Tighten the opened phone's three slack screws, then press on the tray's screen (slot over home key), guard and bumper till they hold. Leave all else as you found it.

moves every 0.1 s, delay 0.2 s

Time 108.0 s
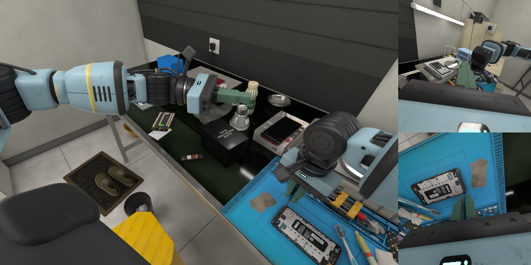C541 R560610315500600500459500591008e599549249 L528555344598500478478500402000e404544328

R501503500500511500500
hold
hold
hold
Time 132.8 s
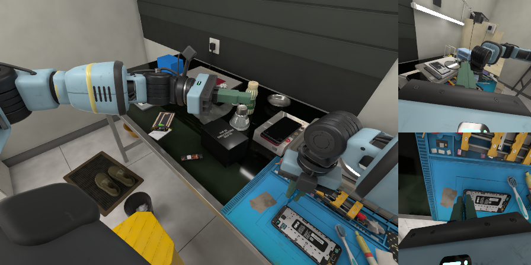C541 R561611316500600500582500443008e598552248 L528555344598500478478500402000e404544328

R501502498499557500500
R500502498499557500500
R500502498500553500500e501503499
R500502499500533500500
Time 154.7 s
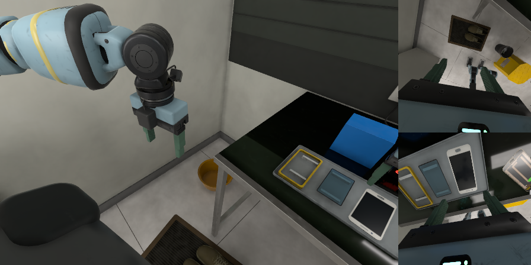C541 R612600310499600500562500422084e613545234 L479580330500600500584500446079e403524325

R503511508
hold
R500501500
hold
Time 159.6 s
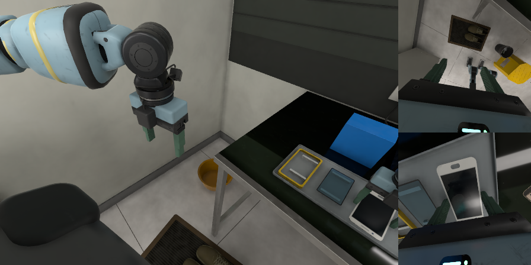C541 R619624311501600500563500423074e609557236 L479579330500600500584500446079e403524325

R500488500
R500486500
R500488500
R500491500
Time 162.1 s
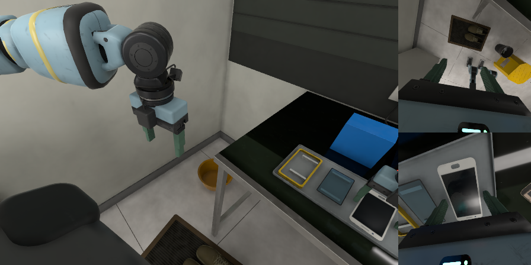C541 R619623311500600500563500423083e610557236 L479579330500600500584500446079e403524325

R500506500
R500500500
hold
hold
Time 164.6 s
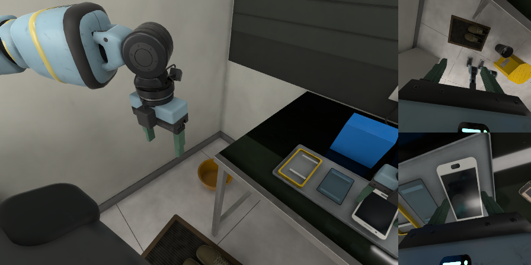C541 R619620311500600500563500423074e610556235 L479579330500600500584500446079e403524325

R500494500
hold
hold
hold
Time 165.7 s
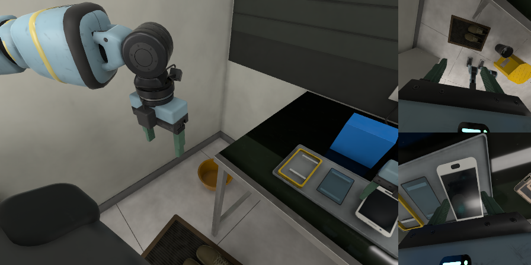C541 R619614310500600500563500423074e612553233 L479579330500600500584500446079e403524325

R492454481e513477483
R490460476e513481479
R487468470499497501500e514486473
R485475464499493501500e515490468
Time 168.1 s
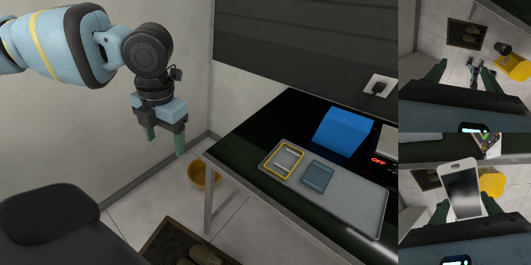C541 R596580254500600500583500445074e629540187 L479579330500600500584500446079e403524325

B500500427
B500500427
B500499429
B500499434
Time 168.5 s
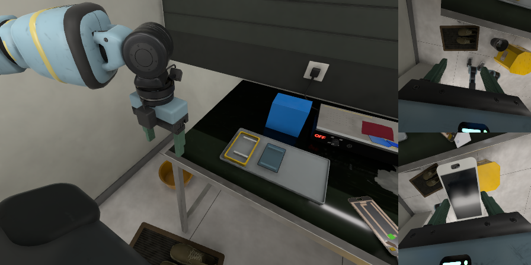C541 R596580254500600500583500445074e629540187 L479579330500600500584500446079e403524325

B500500441
B500500451
B500500462
B500500474
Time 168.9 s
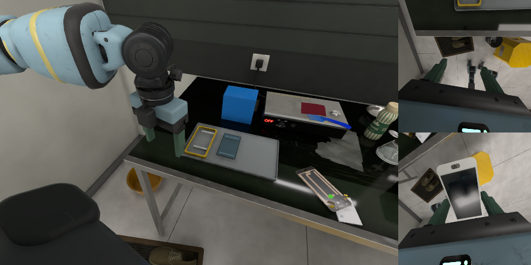C541 R596580254500600500584500445074e629540184 L479579330499600500584500446079e405524326

B500500487
hold
hold
hold
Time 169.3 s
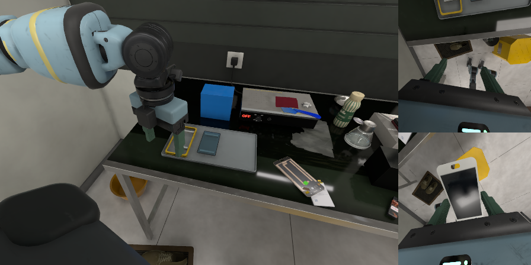C541 R596580254500600500584500445074e629540187 L479579330500600500584500446079e403524325

hold
L507501509500498500500
L514503519500495500500
L522504529500492500500
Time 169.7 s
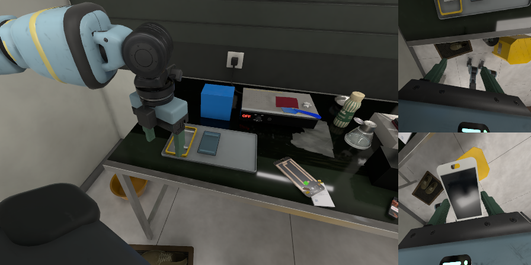C541 R596580254500600500583500445074e629540187 L479579330500600500584500446079e403524325

L528505537500490500500
L530506541500489500500e535497511
L530506541501489499500e536496509
L530507540501489499500e536500508
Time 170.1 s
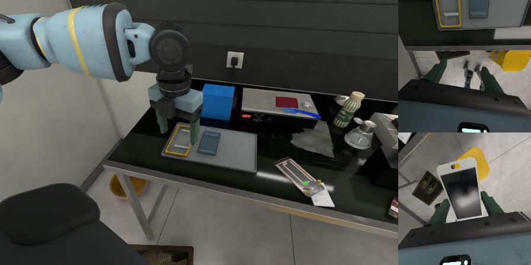C541 R596580254500600500583500445074e629540187 L490582345499600499590500457079e417523330

L529511539501489500500e539506508
L527518536501492500500e537508506
L524525532501495499500
L521532529
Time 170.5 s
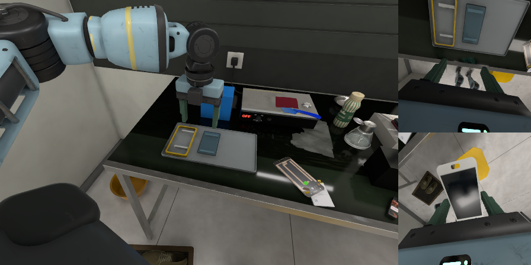C541 R596580254500600500583500445074e629540187 L501585361499600499596500471079e430524333

L518537525
L514532520
L511523514
L506512507
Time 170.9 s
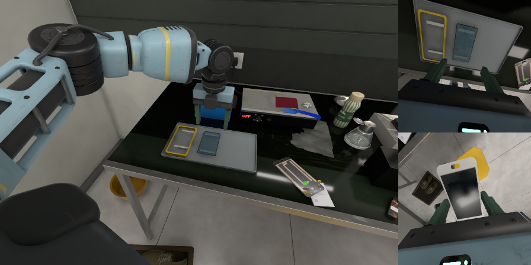C541 R596580254500600500583500445074e629540187 L510601374500600500597500476079e447534335

hold
hold
L499500500500500500500
hold
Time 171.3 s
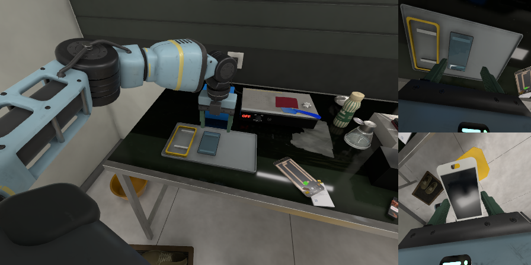C541 R596580254500600500584500445074e629540187 L513605377500600500597500475079e450536335

hold
hold
hold
hold
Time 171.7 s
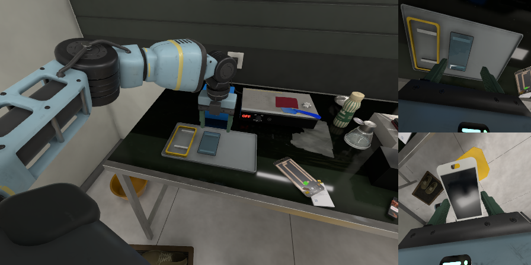C541 R596580254500600500583500445074e629540187 L512605377500600500597500475079e450536335

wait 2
L498505501
L496512501500499500500
L494519501
L492523502500499500500e497507501
L492526502
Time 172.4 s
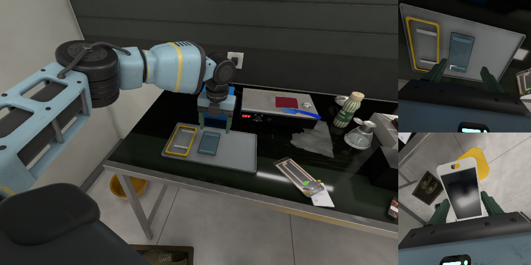C541 R596580254500600500583500445074e629540187 L511608378500600500597500476079e449538335

L495525501500499500500
L497520501
L500515500
L500507500
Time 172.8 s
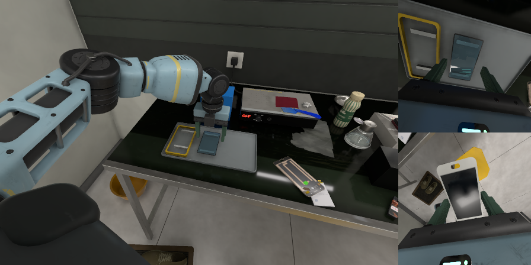C541 R596579254500600500583500445074e629540187 L508618378500600500597500477079e448542336

L500502500
hold
hold
hold
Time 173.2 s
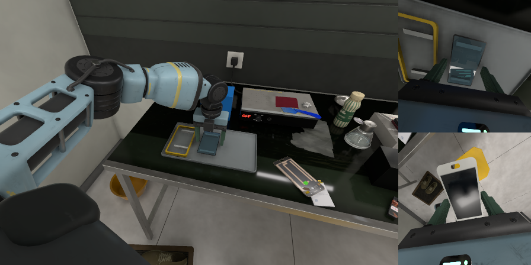C541 R596579254500600500583500445074e629540187 L508622378500600500597500477079e449544335

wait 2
L500501500
L500504500
L500506500
L500506500
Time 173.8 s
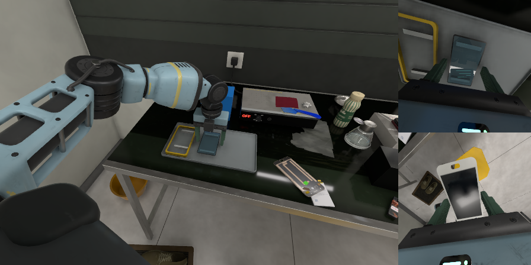C541 R596580254500600500583500445074e629540187 L508622378500600500597500477079e449544336

L500505500
L500505500
L500506500
L500500500
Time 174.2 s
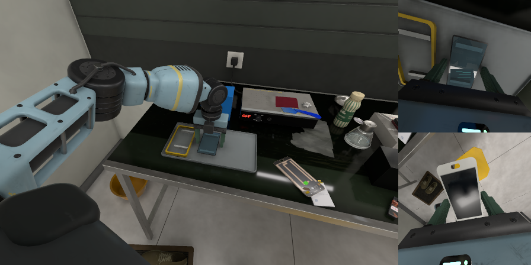C541 R596580254500600500583500445074e629540187 L508625378500600500597500477079e449546335

hold
hold
hold
hold
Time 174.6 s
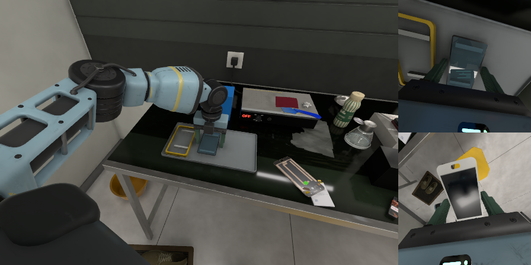C541 R596580254500600500583500445074e629540187 L508625378499600500597501477079e449546335

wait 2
L500497500500499499500
L500494500500499499497
hold
L500499500500500500497
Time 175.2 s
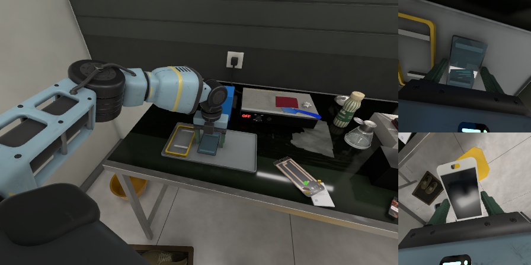C541 R596580254500600500583500445074e629540187 L508625378500600500598500478079e449546335

L500500500
L500500500500500500497
hold
L500500500500500500497
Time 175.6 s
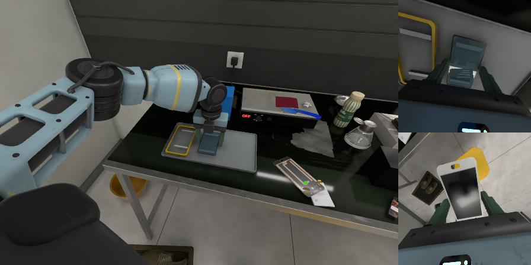C541 R596580254500600500583500445074e629540187 L508624378500600500598500478070e448545336

hold
L500500500500500500497
hold
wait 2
L500497500
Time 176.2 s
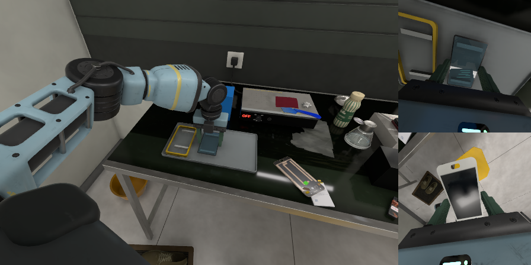C541 R596580254500600500583500445074e629540187 L508624378500600500598500478066e448545336

L500493500
L500488500
L500486500
L500487500
L500491500
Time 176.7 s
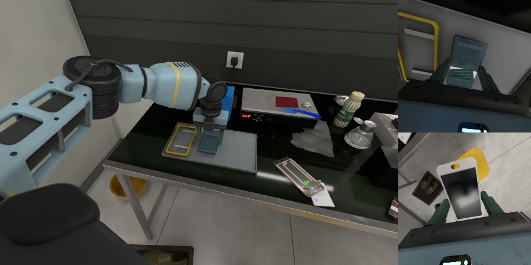C541 R596580254500600500583500445074e629540187 L508620378501600500598500478066e447543336

L500495500
hold
hold
hold
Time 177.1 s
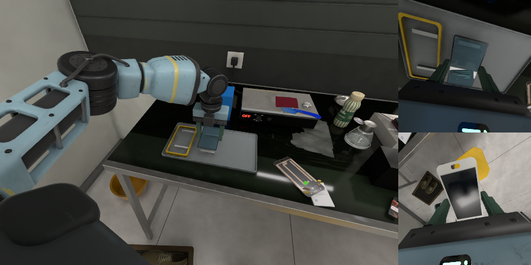C541 R596580254500600500583500445074e629540187 L508617378500600500598500478066e447542336

hold
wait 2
L498490497
L496478494
L494465492e485479499
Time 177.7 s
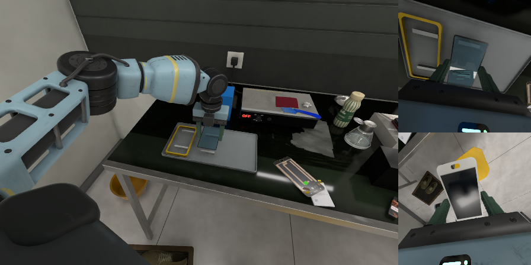C541 R596580254500600500583500445074e629540187 L508616378500600500598500478066e447542336

L492457489e484475499
L489456485e480475497
L487462481499501500500e479479497
L484468476499504500500
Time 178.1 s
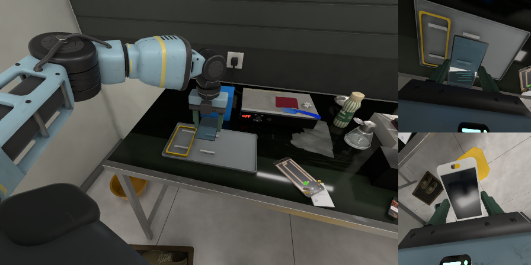C541 R596580254500600500583500445074e629540187 L505600374501600501598499478066e441533335

L481474471500507500500
L477483466500509501500
L474488462500510501500
L473491459499511501500e466496491
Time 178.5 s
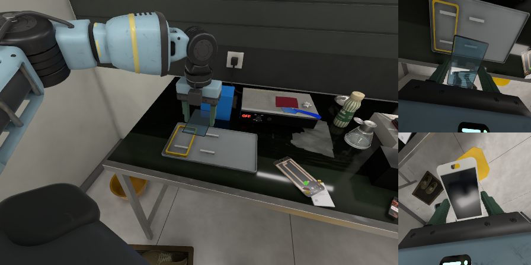C541 R596579254500600500583500445074e629540187 L496586360501600501595499469066e425525332

L473491458499511500500e466496489
L472491458499510500500e467499488
L473493460499510501500
L478494468499508501500
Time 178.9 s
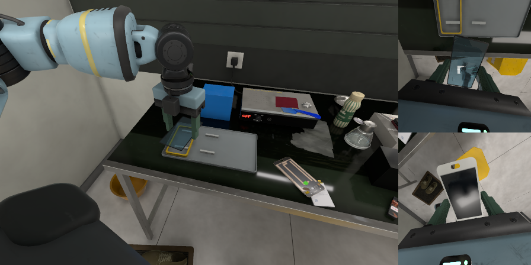C541 R596580254500600500583500445074e629540187 L485582342501600501589499455066e409524328

L485496477499506500500
L492498488
hold
L500500500
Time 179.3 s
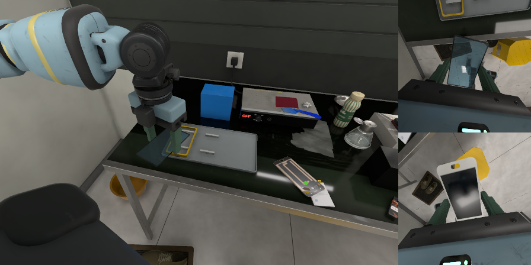C541 R596579254500600500583500445074e629540187 L478580331501600500585499447066e401526324

hold
hold
B497497501
B492492502
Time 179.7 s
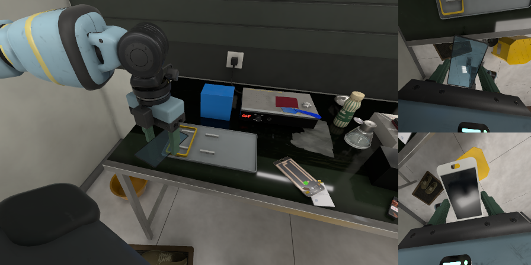C541 R596579254500600500583500445074e629540187 L478580331501600500585499447066e401526324

B487486504
B482481506
B478476507
B475472508
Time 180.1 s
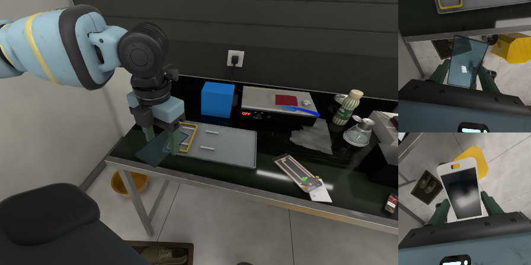C541 R596579254500600500583500445074e629540188 L478580331501600499585499447066e401526326

B472468509
B469466510
B468465511
B468465511
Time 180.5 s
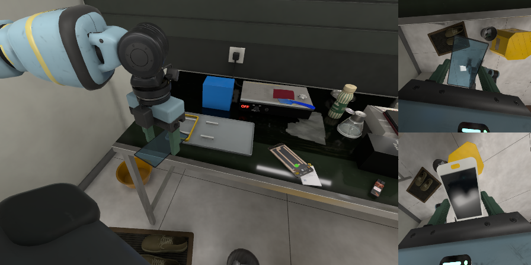C541 R596580254500600500583500445074e629540187 L478580331501600499585499447066e401526324

B468466510
B469467509
B472469509
L500500500 B475472509
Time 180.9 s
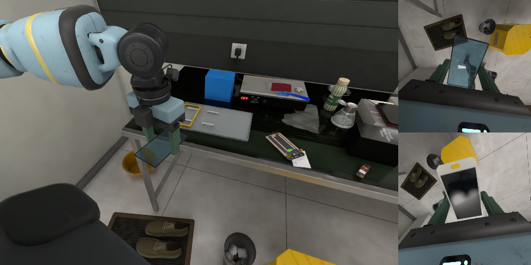C541 R596580254500600500583500445074e629540187 L478580331501600500585499447066e401526324

B479477507
B483482505
B488487504
B493492503
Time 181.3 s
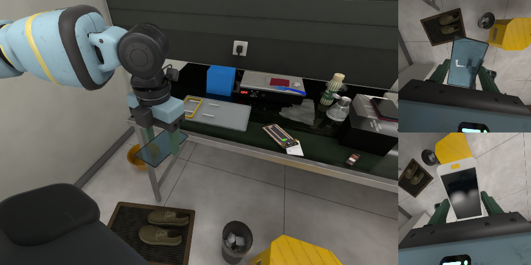C541 R596580254500600500583500445074e629540187 L478580331501600500585499447066e401526325

hold
B500498500
B501496500
B501492501
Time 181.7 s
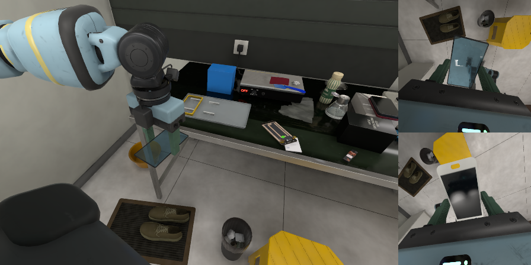C541 R596579254500600500583500445074e629540187 L478580331501600499585499447066e401525324

B501489502
B501486502
B502483502
B502481502
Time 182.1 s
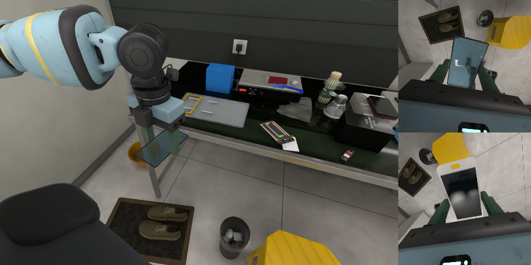C541 R596579254500600500583500445074e629540187 L478580331501600499585499447066e401526324

B503479503
B503477503
B504474504
B504472504
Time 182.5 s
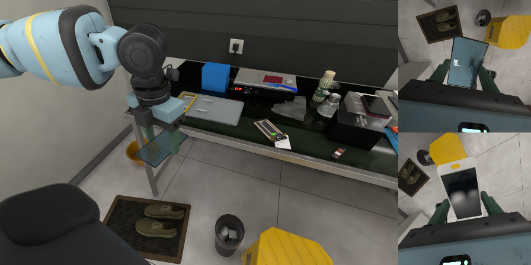C541 R596579254500600500583500445074e628540187 L478580331501600499585499447066e400526325

B504470504
B504468504
B505467504
B505466505
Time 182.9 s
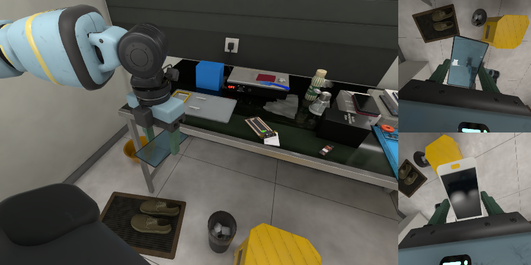C541 R596579254500600500583500445074e627540187 L478580331501600499585499447066e400526325

B505464505
B505463505
B505462505
B505462505
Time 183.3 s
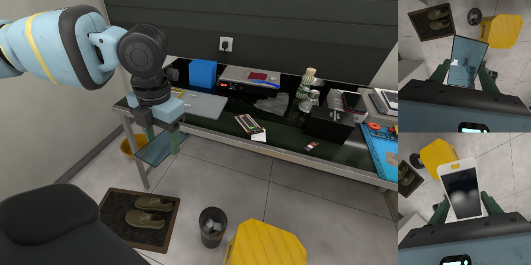C541 R596579254500600500583500445074e627540187 L478580331501600499585499447066e400526325

B506462505
B506461505
B505461505
B505461505
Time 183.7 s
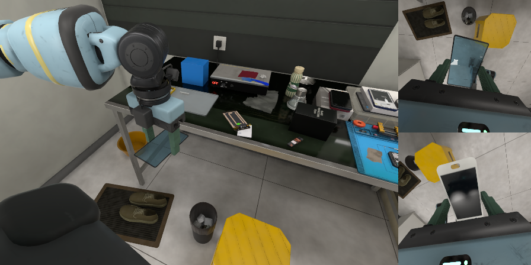C541 R596579254500600500583500445074e627540187 L478580331501600499585499447066e400526325

B505462505
B505463505
B506464505
B505465505
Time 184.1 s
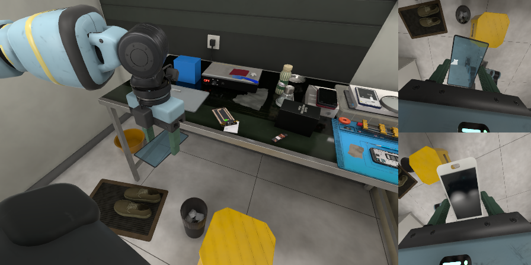C541 R596580254500600500583500445074e629540187 L478580331501600499585499447066e401526324

B505466505
B505468505
B504470504
B504471504
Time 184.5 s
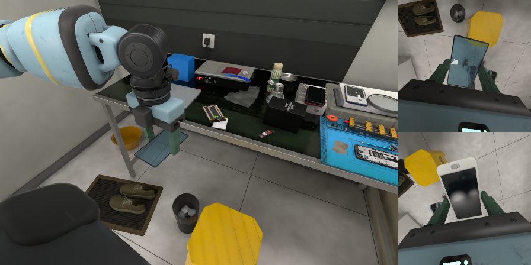C541 R596579254500600500583500445074e627540187 L478580331501600500585499447066e400526325

B504473504
B503475503
B503478502
B503481503
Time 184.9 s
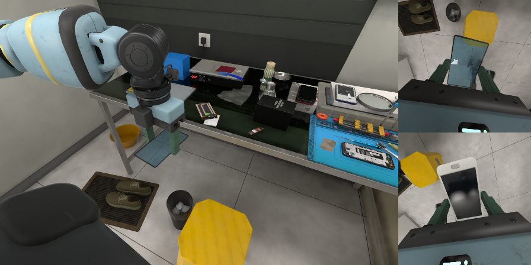C541 R596580254500600500583500445074e629540187 L478580331501600499585499447066e401526324

B502483503
B502485502
B502488501
B501491501
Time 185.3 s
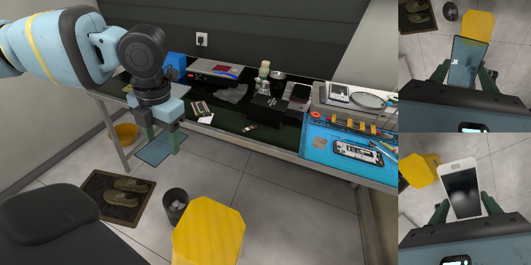C541 R596580254500600500583500445074e628540187 L478580331501600499585499447066e400525325

B500494501
hold
B501498500
B504495501
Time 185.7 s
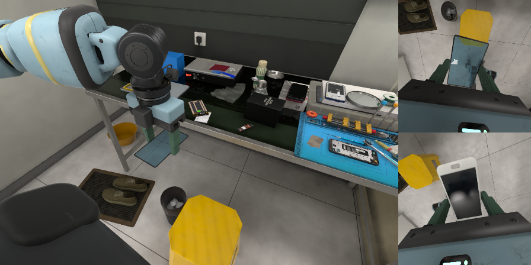C541 R596580254500600500583500445074e629540187 L478580331501600500585499447066e401526324

B507490502
B510484502
B513479503
B516475504
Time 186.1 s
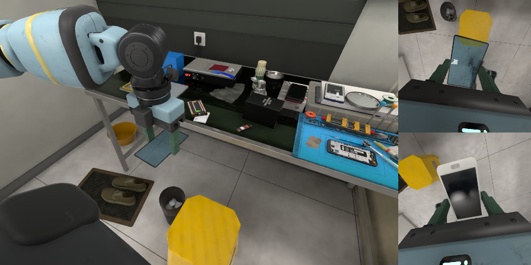C541 R596579254500600500583500445074e629540187 L478580331501600499585499447066e402526324

B519471504
B521468505
B522466505
B523465505
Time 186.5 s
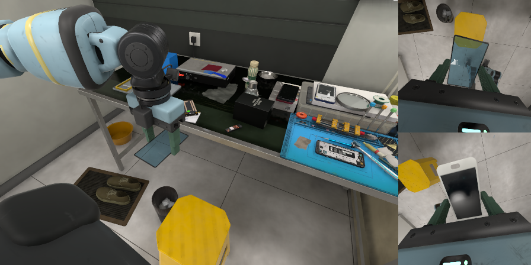C541 R596579254500600500583500445074e629540187 L478580331501600499585499447066e401526324

B523465505
B522465506
B522466506
B521469505
